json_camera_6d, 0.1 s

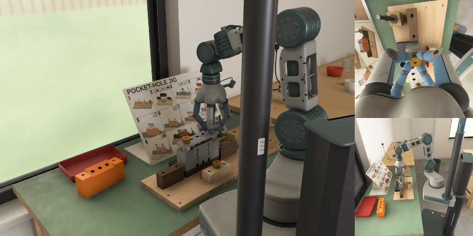R 118 29 1172, 4 93 37, -17 37 -91, 23, tips 0 -18 156, 23 0 158, 0 24 158, -18 0 157. Base. Camera 609, -4 -93 -37
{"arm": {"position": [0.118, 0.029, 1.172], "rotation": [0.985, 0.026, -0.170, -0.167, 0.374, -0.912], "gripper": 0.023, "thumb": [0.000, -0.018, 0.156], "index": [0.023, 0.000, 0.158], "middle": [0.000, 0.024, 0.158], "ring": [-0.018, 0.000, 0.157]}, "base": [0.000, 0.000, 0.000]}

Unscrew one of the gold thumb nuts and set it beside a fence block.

{"arm": {"position": [0.116, 0.031, 1.168], "rotation": [0.966, -0.132, 0.222, 0.255, 0.352, -0.901], "gripper": 0.008, "thumb": [0.000, -0.005, 0.150], "index": [-0.002, 0.003, 0.145], "middle": [0.000, -0.004, 0.143], "ring": [0.004, 0.003, 0.144]}, "base": [0.000, 0.000, 0.000]}
